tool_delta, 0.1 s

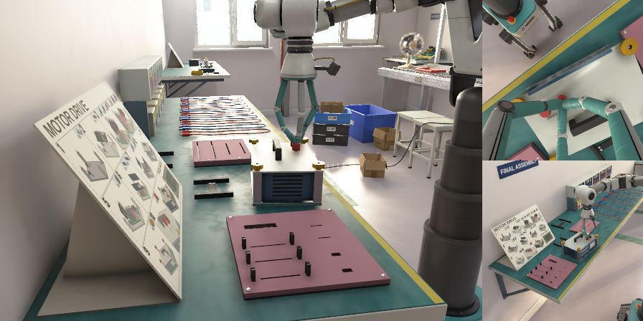R 131 246 890, 0 100 -1, -85 -1 -53, 0, tips 0 -6 197, 4 2 197, -4 2 197. Base. Camera 361, 0 32 95, 100 1 0

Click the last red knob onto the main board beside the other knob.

R499500499500500500534t500520491i473485486m527485486 B500500500
